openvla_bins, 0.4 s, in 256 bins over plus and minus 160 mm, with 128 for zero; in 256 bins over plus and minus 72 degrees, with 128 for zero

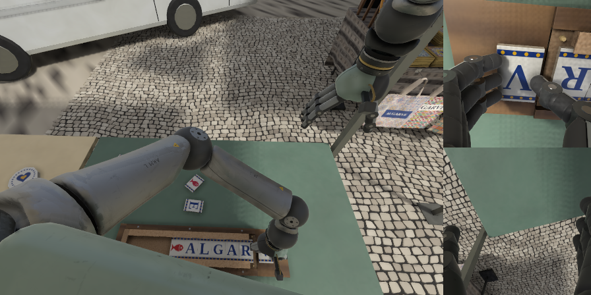R 285 -64 492, 0 60 80, -97 -19 15, 126, tips 0 -75 145, 23 74 147, 0 74 147, -23 74 147. L 157 361 697, 0 61 79, -100 -3 3, 30, tips 0 24 144, 23 -25 146, 0 -24 146, -23 -24 146. Base. Head 14 53. Camera 809, 0 -60 -80

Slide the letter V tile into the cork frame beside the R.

128 128 128 128 128 128 255 128 128 128 128 128 128 128 128 128 128 128 128 120 131 131 128 128 128 31 128 128 128 128 128 128 128 128 128 128 128 128 128 128 128 128 128
